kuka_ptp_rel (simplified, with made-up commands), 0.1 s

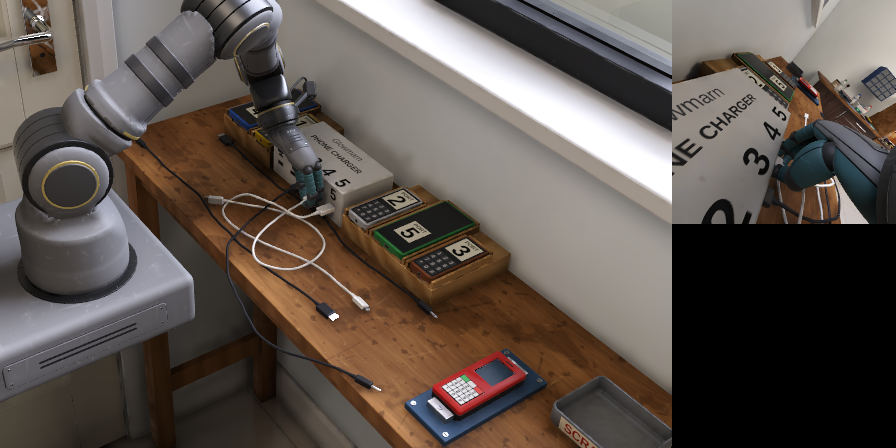R joints 14 49 45 103 113 -84 -18, 446 38 833, 6 -7 -100, -14 -99 6, 7, tips 12 32 103, 19 53 105, 5 51 105. Torso joints 530. Base. Camera -267 -941 1689, 50 63 -60, 81 -59 5

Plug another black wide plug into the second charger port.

GRIP(0.0)
SET_thumb({thumb_x 0.4, thumb_y 1.1, thumb_z -1.5})
SET_index({index_x 0.0, index_y -0.5, index_z -1.0})
